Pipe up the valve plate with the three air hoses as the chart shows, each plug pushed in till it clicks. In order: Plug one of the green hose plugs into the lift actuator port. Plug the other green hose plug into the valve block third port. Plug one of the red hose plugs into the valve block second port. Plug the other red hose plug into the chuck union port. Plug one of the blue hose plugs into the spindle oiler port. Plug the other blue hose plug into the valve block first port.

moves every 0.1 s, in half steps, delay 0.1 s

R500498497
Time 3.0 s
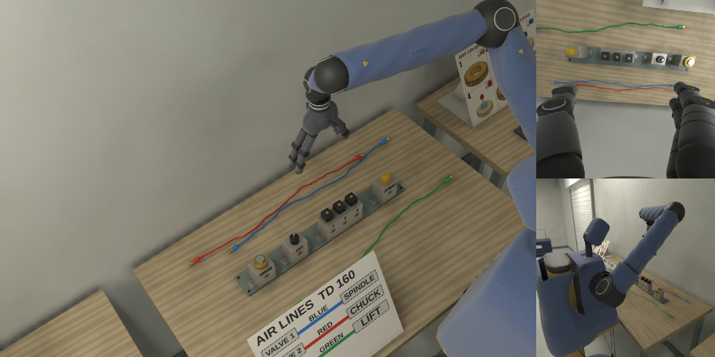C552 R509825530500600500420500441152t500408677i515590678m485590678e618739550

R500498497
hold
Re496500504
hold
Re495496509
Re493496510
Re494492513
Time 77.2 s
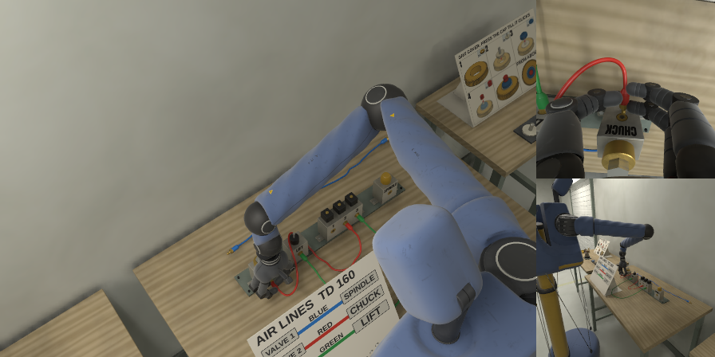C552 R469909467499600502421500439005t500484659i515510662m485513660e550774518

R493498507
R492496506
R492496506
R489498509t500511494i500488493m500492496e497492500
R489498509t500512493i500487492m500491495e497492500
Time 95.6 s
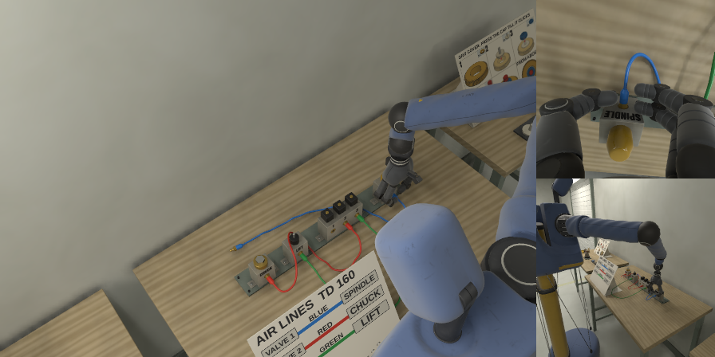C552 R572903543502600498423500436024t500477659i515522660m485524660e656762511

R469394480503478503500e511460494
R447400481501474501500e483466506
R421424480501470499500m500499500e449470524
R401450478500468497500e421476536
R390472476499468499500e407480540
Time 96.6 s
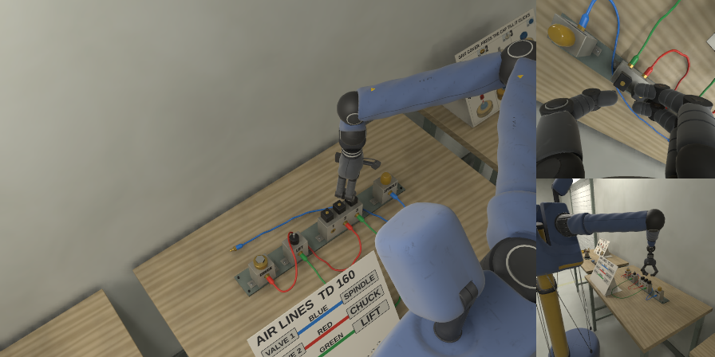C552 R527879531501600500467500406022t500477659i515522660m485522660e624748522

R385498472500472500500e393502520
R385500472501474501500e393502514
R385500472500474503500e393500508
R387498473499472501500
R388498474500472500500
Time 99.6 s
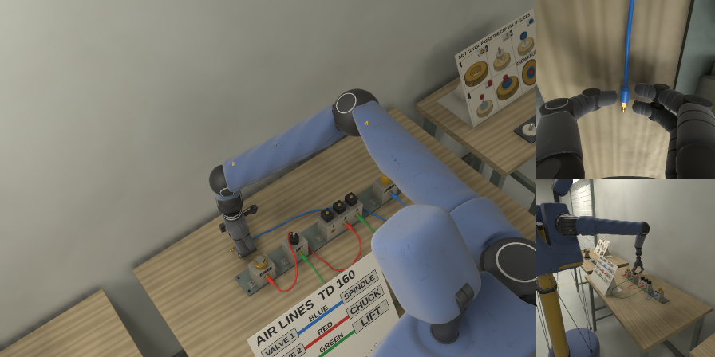C552 R441918509500600500551500414022t500477659i515522660m485522660e532771511

R499508499
R499510499
R500510497
R501508496
R500508497
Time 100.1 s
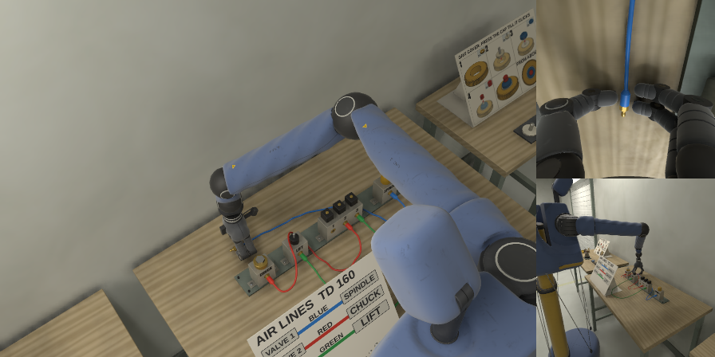C552 R441921509500600500551500414022t500477659i515522660m485522660e532773510

R500508497
R500496497
hold
hold
hold
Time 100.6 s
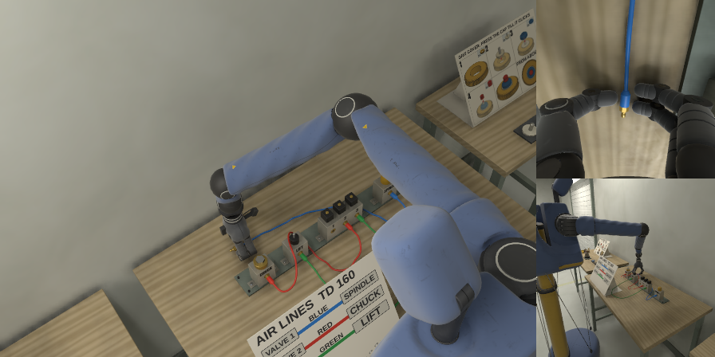C552 R440921509500600500551500414022t500477658i515522660m485522660e532773510

hold
hold
R500498497t500504500i500496500m500496500
R500500497t500505500i500495500m500495500
Ri500495500m500495500
Rt500503500i500495500m500495500
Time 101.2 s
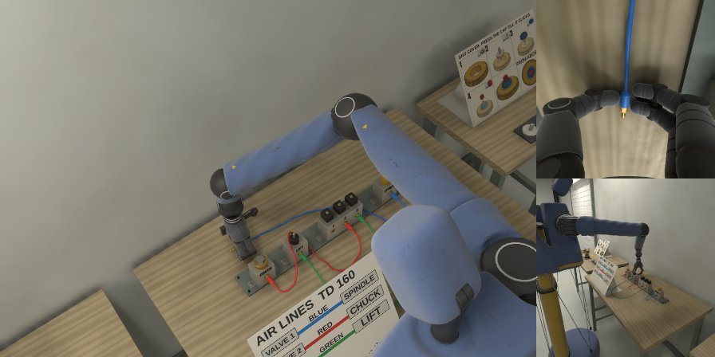C552 R440921509500600500551500414014t500481658i515517660m485517660e532773510

Rt500503500i500495500m500495500
Rt500498500i500495500m500500501
Ri500495500m500501500
Rt500501499i500499499m500498499
Rt500507497i500497498m500495498
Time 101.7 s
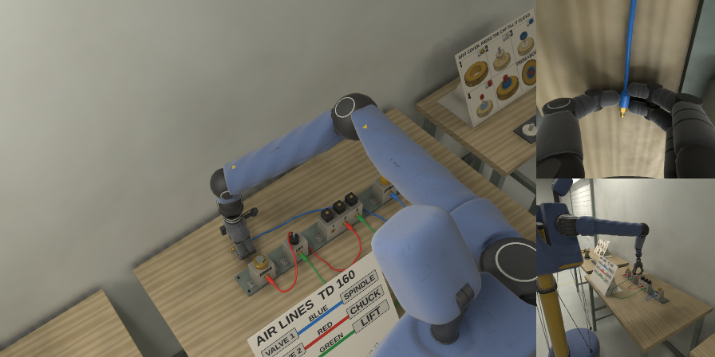C552 R440921509500600500551500414011t500480658i515512660m485515660e532773510

Rt500512495i500494496m500491496
Rt500512494i500492496m500490496
hold
Ri500491496
Rt500511495
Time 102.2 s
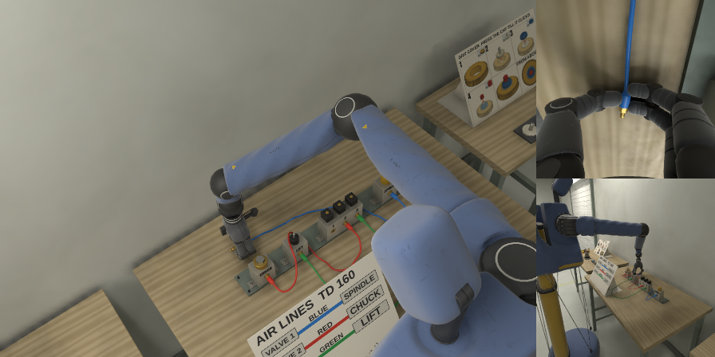C552 R440921509500600500551500414007t500484657i515512659m485514660e532773510

hold
R500486497
R500464497
R504436498503502500500t500510495
R510412501503506500500t500508496i500493496m500492496
R519398503503514500500m500491496
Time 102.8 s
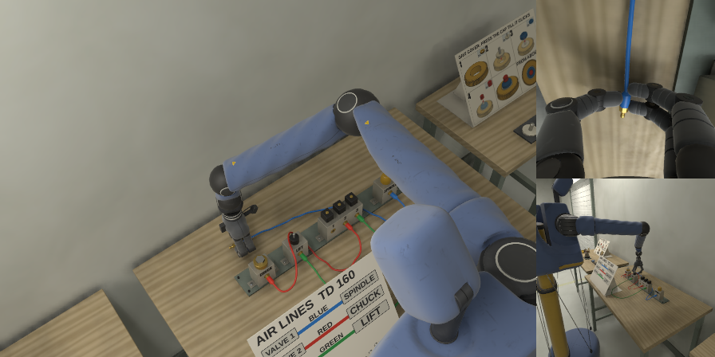C552 R441912510500600501550501413006t500484658i515512660m485514660e535766512

R525392509504522501500t500509495i500492495m500490495e541436521
R530392508504526501500t500511494i500491495m500489494e548434519
R534392510504528501500i500490495e552438517
R546400509506528500500
R561406510506530500500
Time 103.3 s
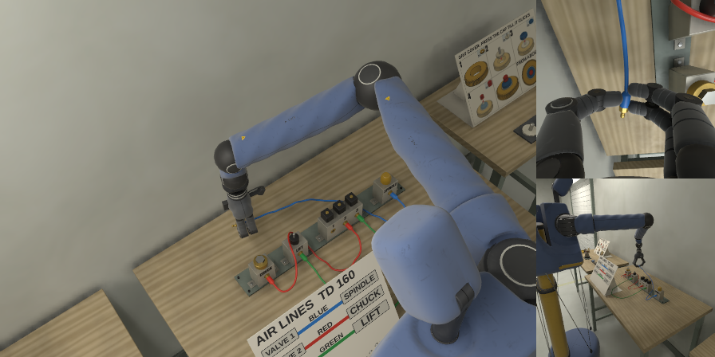C552 R449885512498600505531506405006t500484658i515512660m485514660e549749518

R580424507506530500500
R596446504507532501500
R608470500508534500500e583478516
R610486497507532498500
R609494496506530497500
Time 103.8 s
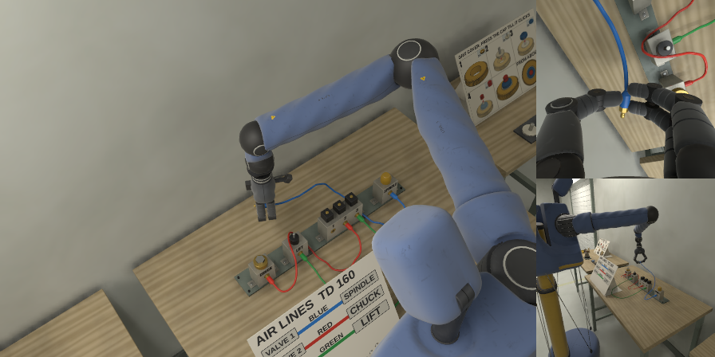C552 R472871514498599513503513401006t500484658i515512660m485514660e572741522

R610498497506530497500
R610498497506528497500
R612498496506528497500e582500504
R613498497506528497500t500510495i500492495m500490495e582498502
R610496497507528495500i500491495m500489495e575478498
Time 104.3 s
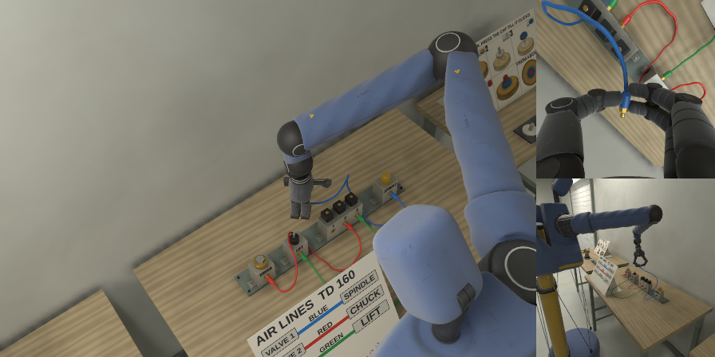C552 R501870515503598518478518404006t500484658i515512660m485514660e595740524

R610496497507528495500t500511494i500490495e566468492
R609496496507528495500e572478492
R609498496506530497500e573494491
R609502496505532494500
R596518492507534493500
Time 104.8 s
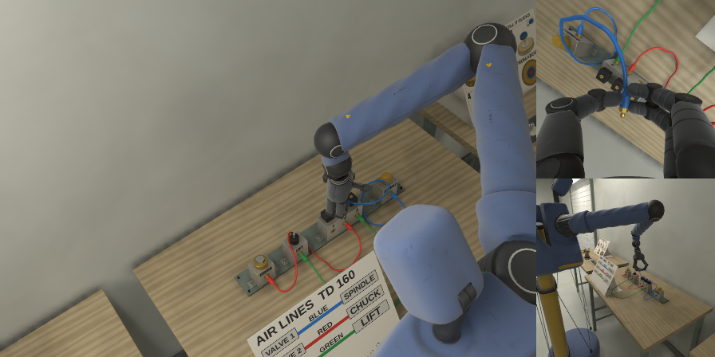C552 R528870515509597522457524413006t500484658i515512660m485514661e610736522

R571544484507536493500
R536570476507536493500
R490588472507534493500e416554518
R459592471505530494500e390558517
R445592472504524496500e387562511
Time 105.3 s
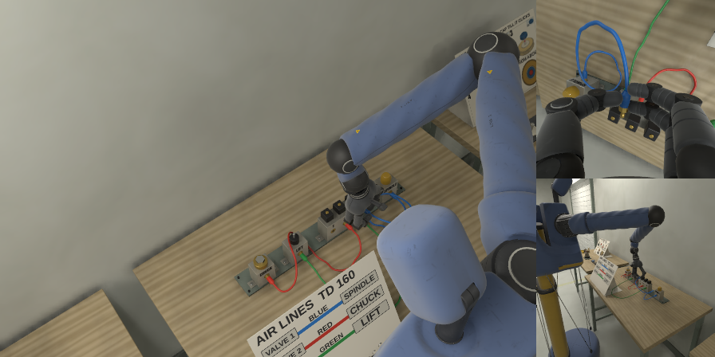C552 R541886510523595522432532434006t500484658i515512660m485514661e601747525

R445586472503518497500
R446574473501510499500
R454562477
R461548481500500500500
R474530487
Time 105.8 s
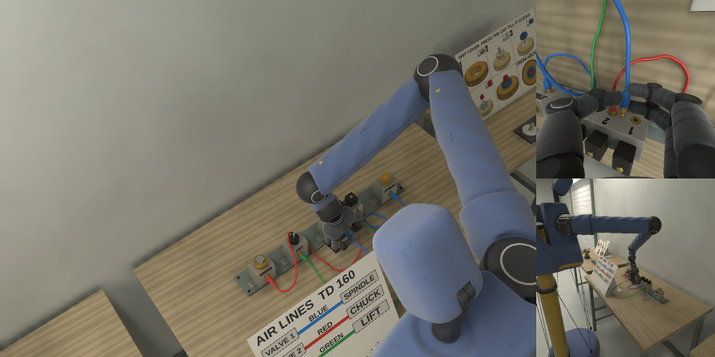C552 R529906505528594521426535443006t500484657i515512660m485514661e581760525

R485512492
Rt500510495i500491495
Rt500508497i500493496m500491496
hold
hold
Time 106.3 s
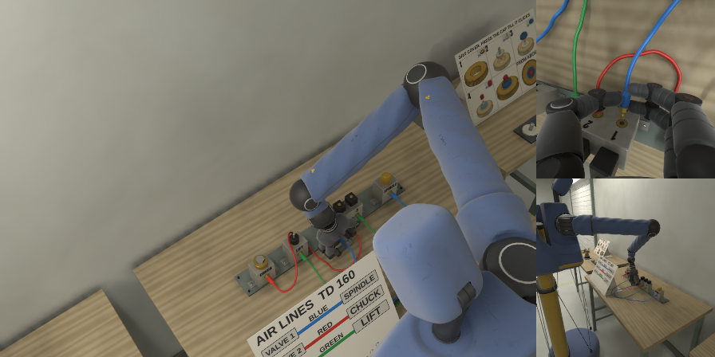C552 R525910503528594521426535443006t500484658i515512660m485514661e577763524

Rt500508496
hold
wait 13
R499496499499498499500
R497496503494496497500
R495496506491494495500
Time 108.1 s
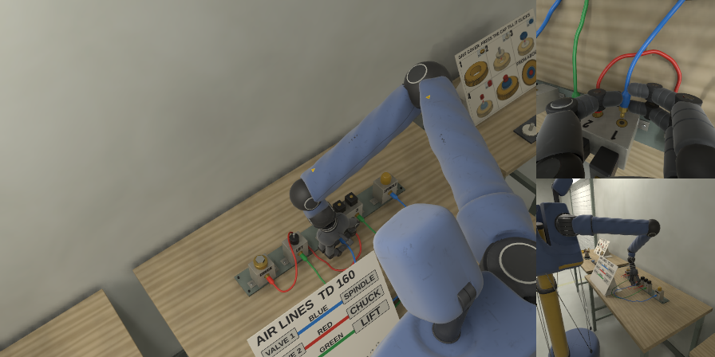C552 R525910503528594519427534441006t500484658i515512660m485514661e577763524

R495496509494494495500
R493496507496494496500
R493498507
R493498507499500499500
R493496507e493498499
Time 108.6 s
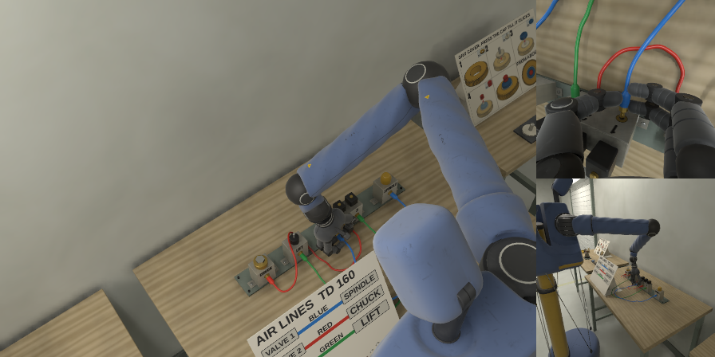C552 R524910506530594517430534437006t500484658i515512660m485514661e576763524

R492496506e493496499
R492496506
R492496509t500509495i500492495m500490494
R491498510t500510495i500491495m500489494
R492498509t500511494i500490494m500488493
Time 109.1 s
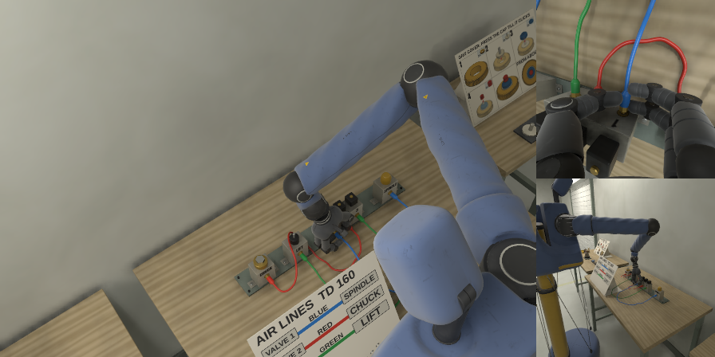C552 R522910508531594516430534437006t500484658i515512660m485514661e575762524

R491496510501498501500
R489496512t500511494
R488496513500496500500
R491498510
hold
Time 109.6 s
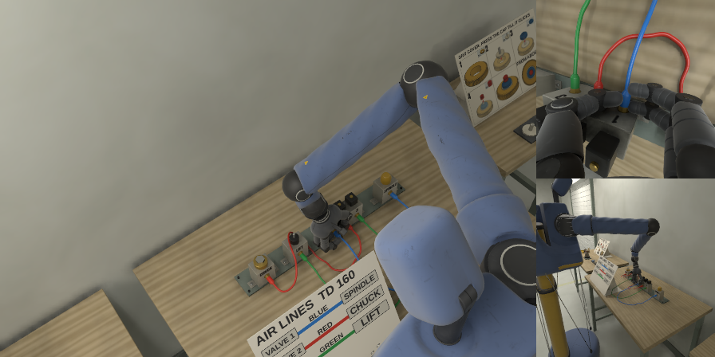C552 R521910509530594517432534435006t500485657i515512660m485514661e574762524

hold
R492496509i500490495m500489494
R493496505t500506497i500495497m500494496
R496496502t500498500i500503499m500502498
R497496500t500493501i500508500m500507499
R500496497t500492501i500509500m500507499
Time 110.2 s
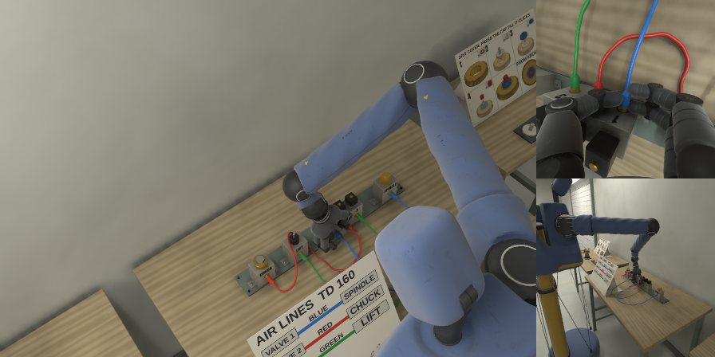C552 R521910510530594517432534435010t500483658i515515660m485516660e574762524

R500496494i500507500m500507500
R501496493i500503500m500506501
R502492491t500500501
R499474486501502501500t500501500
R496452480500504506500t500501500m500499500
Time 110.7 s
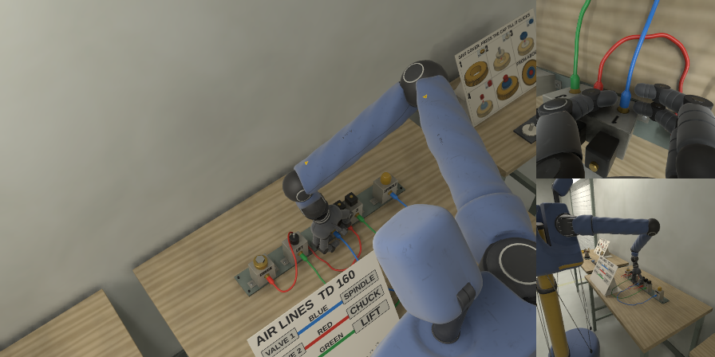C552 R522909509530594517432534435024t500476659i515522660m485524660e575761524

R496426480499510513500i500499500m500498500e554454506
R498408487497516521500e589444505
R496396496494514524500e603442502
R496390502490508520500e607446497
R493384505488504519500e602444492
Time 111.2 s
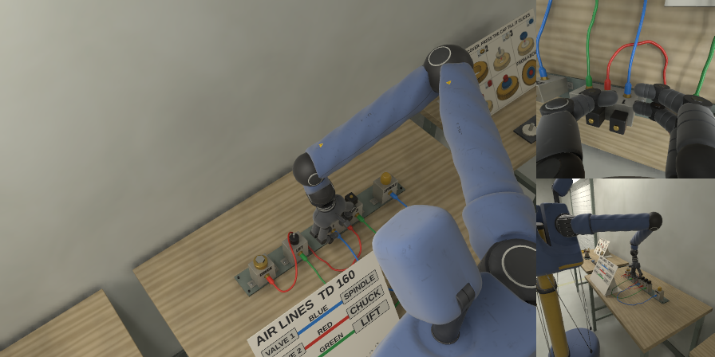C552 R520888506517598513422521442022t500477659i515521660m485522660e596747525

R494386503487502515500e596452490
R496384502488500513500e586454486
R499388499489500512500e577456483
R501400499491500510500e564440480
R500418497492500509500e546438479
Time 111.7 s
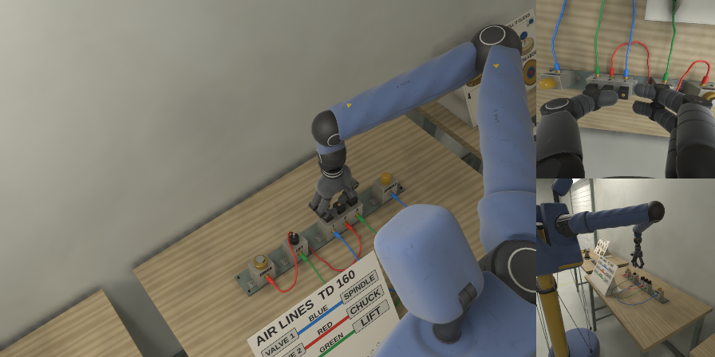C552 R519859507503600503419504441022t500477659i515521660m485522660e616732521

R500450497
hold
hold
hold
hold
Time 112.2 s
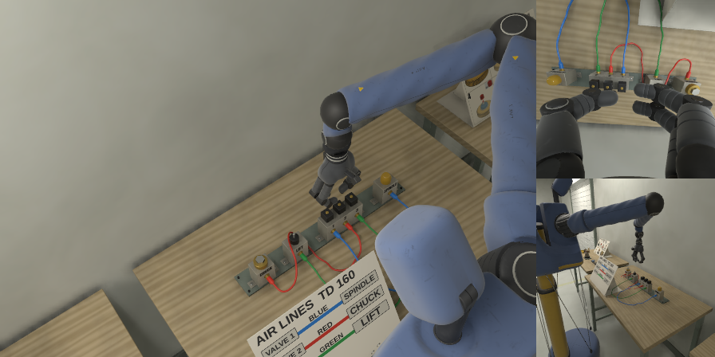C552 R519851507500600500419500441022t500477659i515521660m485522660e619727519

hold
hold
R498496496
hold
hold
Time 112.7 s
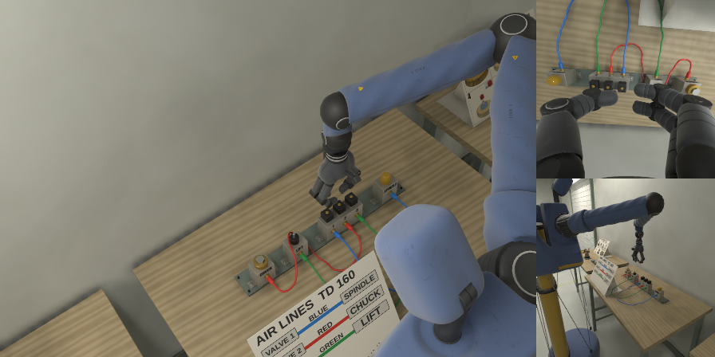C552 R519851507500600500419500441022t500477659i515521660m485522660e619727519

hold
hold
hold
hold
hold
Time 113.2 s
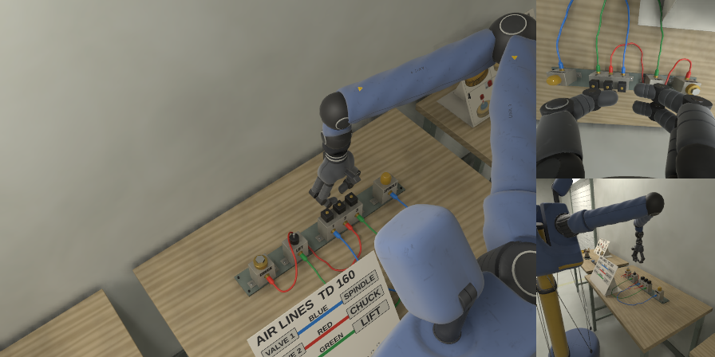C552 R519851507500600500419500441022t500477659i515521660m485522660e619727519

hold
hold
hold
hold
hold
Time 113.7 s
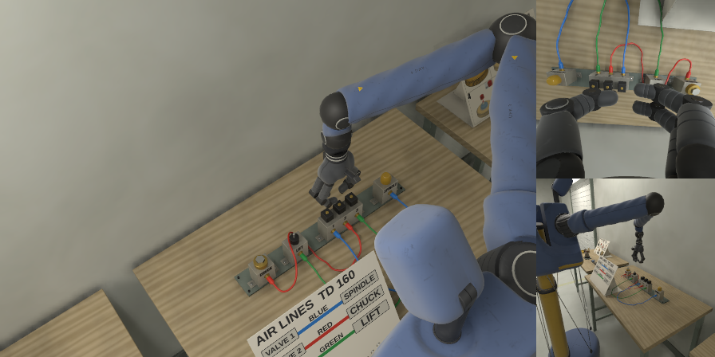C552 R519851507500600500419500441022t500477659i515521660m485522660e619727519

done
